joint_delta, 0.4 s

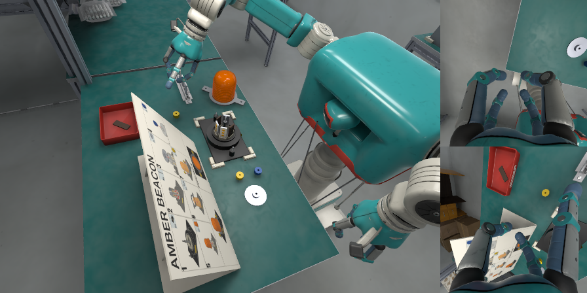R joints 107 70 -73 95 -91 81 84, 589 -271 976, 48 3 -88, -73 56 -39, 12, tips 0 -12 123, 92 0 112, 0 13 123, -96 0 109. L joints 94 80 -56 117 -68 103 27, 400 289 931, -1 1 -100, 81 -58 -1, 36, tips 0 25 123, 25 0 123, 0 -25 123, -25 0 123. Torso joints 254. Camera 733 271 1398, -30 -51 -81, -90 42 7

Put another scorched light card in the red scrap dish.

R511527535691558523841499t500501500i503500497m500501500r500500501 L501500500500500500500499i500500500m500500500r500500500
